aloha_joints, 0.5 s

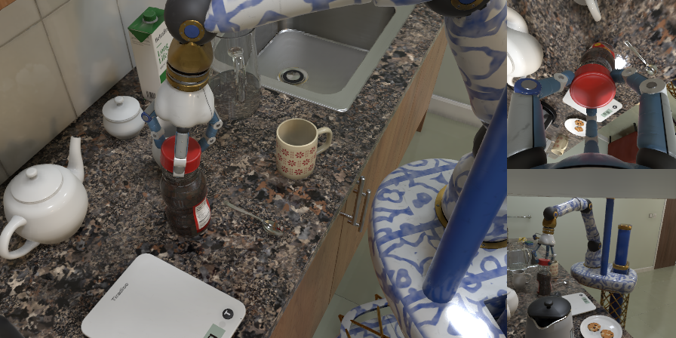R joints -73 22 1 82 -1 64 -152, 205 512 187, 6 18 -98, -68 -71 -17, 57, tips 0 -35 145, 33 19 146, -32 19 146. Torso joints 532. Camera -405 550 796, 65 -17 -74, -27 -96 -2
[-1.280, 0.390, 0.024, 1.435, -0.017, 1.125, -2.647, 0.40, 0.000, -0.035, 0.145, 0.033, 0.019, 0.146, -0.032, 0.019, 0.146, 0.532]

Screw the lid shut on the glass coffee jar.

[-1.275, 0.458, 0.030, 1.348, -0.015, 1.203, -2.649, 0.30, 0.000, -0.005, 0.132, -0.007, -0.004, 0.123, 0.007, -0.003, 0.125, 0.532]
